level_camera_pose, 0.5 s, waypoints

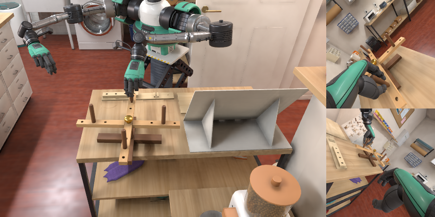R -503 604 1063, 23 94 -25, 63 -34 -70, 44, tips 15 17 125, 24 77 125, 6 77 125, -10 40 66, -21 39 59. L -117 614 912, -1 100 -6, 18 6 98, 9, tips 15 -34 124, 24 -57 126, 6 -59 125, -10 -42 60, -22 -41 54. Base. Camera 757, 2 61 80, 100 -3 0
R374651516523594475563466430044t500500500i500500500m500500500r500500500l500500500 L471654478499600494518506598009t500500500i500500500m500500500r500500500l500500500 B500500500

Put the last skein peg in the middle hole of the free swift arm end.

L471656478499600494518506598000t501496499i499504499l501500500
